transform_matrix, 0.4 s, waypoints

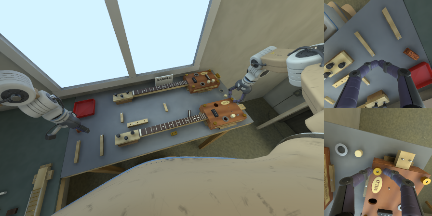R 396 -588 66, 0 0 -100, -98 -20 0, 24, tips 0 -21 146, 0 20 146. L 368 308 127, 0 0 -100, 52 85 0, 0, tips 0 8 145, 0 -5 146. Base. Head -14 57. Camera 84 -19 644, 52 -13 -84, -25 -97 0
right matrix: 0.203 -0.979 -0.002 0.396 -0.979 -0.203 0.001 -0.588 -0.001 0.002 -1.000 0.066; gripper: 0.024; thumb: 0.000 -0.021 0.146; index: 0.000 0.020 0.146
left matrix: -0.853 0.522 0.000 0.368 0.522 0.853 -0.003 0.308 -0.001 -0.003 -1.000 0.127; gripper: 0.000; thumb: 0.000 0.008 0.145; index: 0.000 -0.005 0.146
base: 0.000 0.000 0.000
head: -0.250 1.000

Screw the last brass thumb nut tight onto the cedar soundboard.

right matrix: 0.918 -0.397 -0.005 0.397 -0.397 -0.918 -0.001 -0.588 -0.004 0.002 -1.000 0.066; gripper: 0.023; thumb: 0.000 -0.019 0.146; index: 0.000 0.018 0.146
left matrix: -0.853 0.522 0.000 0.368 0.522 0.853 -0.004 0.308 -0.002 -0.004 -1.000 0.127; thumb: 0.000 0.007 0.144; index: 0.000 -0.001 0.145
head: -0.249 1.000
